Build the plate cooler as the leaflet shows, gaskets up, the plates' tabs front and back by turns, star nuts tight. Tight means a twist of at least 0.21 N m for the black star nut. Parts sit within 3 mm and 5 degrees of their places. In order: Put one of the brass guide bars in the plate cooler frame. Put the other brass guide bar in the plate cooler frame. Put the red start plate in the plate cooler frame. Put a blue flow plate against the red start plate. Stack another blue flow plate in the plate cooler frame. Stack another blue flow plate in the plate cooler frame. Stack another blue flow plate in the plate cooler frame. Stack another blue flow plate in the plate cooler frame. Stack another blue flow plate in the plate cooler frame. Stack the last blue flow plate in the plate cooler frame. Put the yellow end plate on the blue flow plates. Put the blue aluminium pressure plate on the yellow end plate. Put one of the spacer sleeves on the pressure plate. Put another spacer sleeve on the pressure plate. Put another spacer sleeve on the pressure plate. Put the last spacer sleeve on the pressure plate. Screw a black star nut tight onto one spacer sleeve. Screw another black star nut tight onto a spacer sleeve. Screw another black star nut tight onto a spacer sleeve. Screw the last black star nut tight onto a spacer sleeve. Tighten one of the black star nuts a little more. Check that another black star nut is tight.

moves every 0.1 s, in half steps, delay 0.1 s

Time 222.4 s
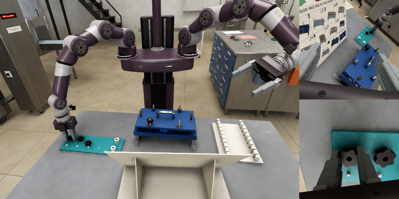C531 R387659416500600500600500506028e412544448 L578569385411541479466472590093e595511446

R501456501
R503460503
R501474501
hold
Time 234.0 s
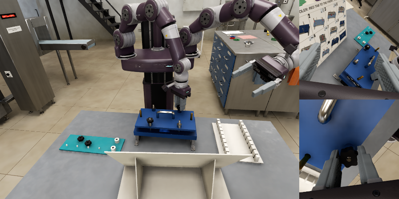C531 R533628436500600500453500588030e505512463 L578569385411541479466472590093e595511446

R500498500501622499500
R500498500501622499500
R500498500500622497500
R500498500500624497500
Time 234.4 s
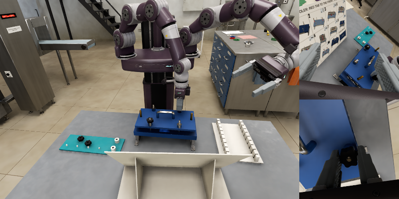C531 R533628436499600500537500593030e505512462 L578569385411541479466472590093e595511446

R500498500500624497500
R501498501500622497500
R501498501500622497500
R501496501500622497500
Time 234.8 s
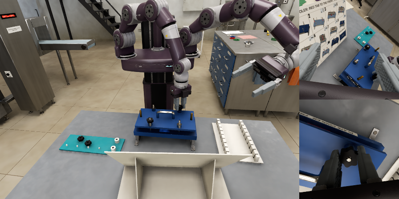C531 R533628436499600500591501541029e505512462 L578569385411541479466472590093e595511446

R501496501500622497500
R501496501500620497500
R500496500500622497500
R500496500500622497500
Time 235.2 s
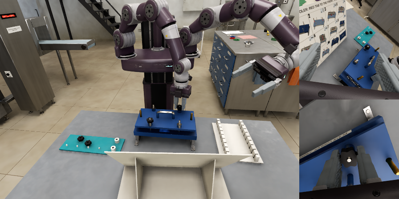C531 R533628436499600500585501447028e505512463 L578569385411541479466472590093e595511446

R500496500500622497500
R500496500500622497500
R500496500500622497500
R500496500500620497500
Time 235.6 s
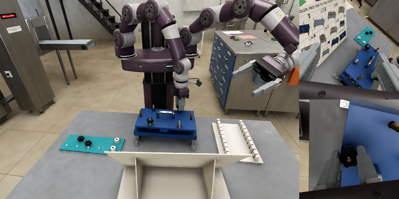C531 R533628436499600500524500403028e505512462 L578569385411541479466472590093e595511446

R500496500499612499500
R500496500499574499500
hold
hold
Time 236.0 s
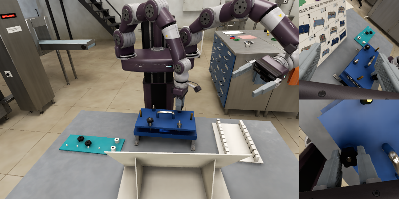C531 R533628436499600500452500412028e505512462 L578569385411541479466472590093e595511446

R500496500499500499500
hold
R500496500499492499515
R500496500499450499511
R499498501500406500500
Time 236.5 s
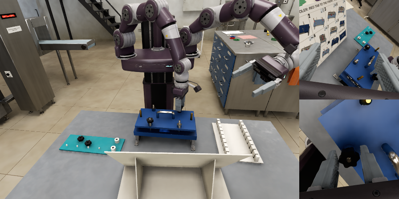C531 R533628436500600500455500411044e505512462 L578569385411541479466472590093e595511446

R499498504500384500500
R499498504500378500500
R497498503499378501500
R497500503499378501500
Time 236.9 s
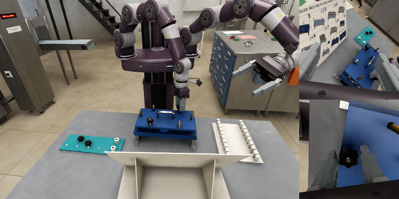C531 R533628436500600500535500406039e505512463 L578569385411541479466472590093e595511446

R497498503500378500500
R497498503500380500500
R499498501499380501500
R499498501499378501500
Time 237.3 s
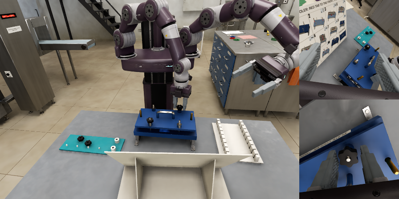C531 R533628436500600500594500466039e505511463 L578569385411541479466472590093e595511446

R499498501499378501500
R497498503499378501500
R497500503499380501500
R499498501500380503500
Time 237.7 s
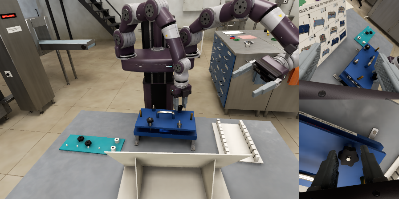C531 R533628436500600499586500551039e505511463 L578569385411541479466472590093e595511446

R499498501500378503500
R499498501500378500500
R497500503500378500500
R497498503499380501500
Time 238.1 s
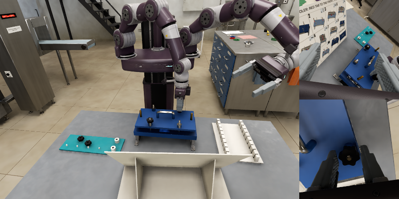C531 R533628436500600500517500599039e505512462 L578569385411541479466472590093e595511446

R497498503499380501500
R499498501499378501500
R499498501499378501500
R499498501499380501500
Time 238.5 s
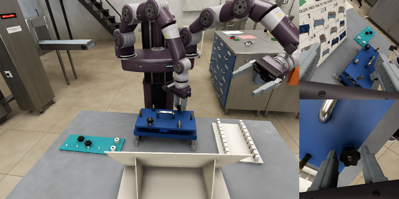C531 R533628436500600500435500576039e505512462 L578569385411541479466472590093e595511446

R497498503499380501500
R497498503500394500461
R497498503500474500500
R499498501499564499500
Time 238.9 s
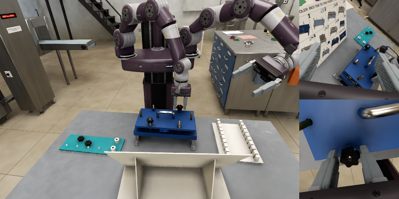C531 R533628436500600500401500514038e505512462 L578569385411541479466472590093e595511446

R501498501500612497500
R501498501500622497500
R500498500500624497500
R500498500500624497500
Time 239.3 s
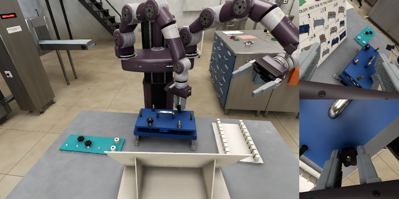C531 R533628436500600500427500568028e505512463 L578569385411541479466472590093e595511446

R500498500500624497500
R500498500500624497500
R500498500500622497500
R500498500500622497500
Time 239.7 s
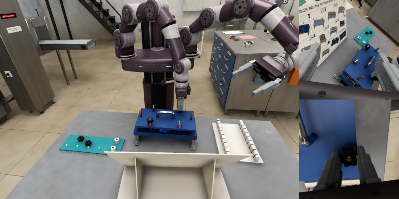C531 R533628436499600500517500599028e505512462 L578569385411541479466472590093e595511446

R500498500500622497500
R500498500500622497500
R501498501499622496500
R501498501499622496500
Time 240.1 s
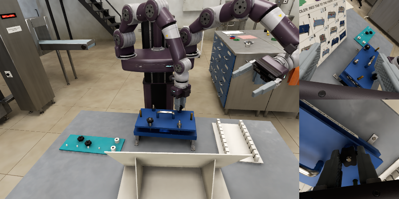C531 R533628436499600500586501550028e505512462 L578569385411541479466472590093e595511446

R501498501499622496500
R501498501499622496500
R501498501499622496500
R501498501499620496500
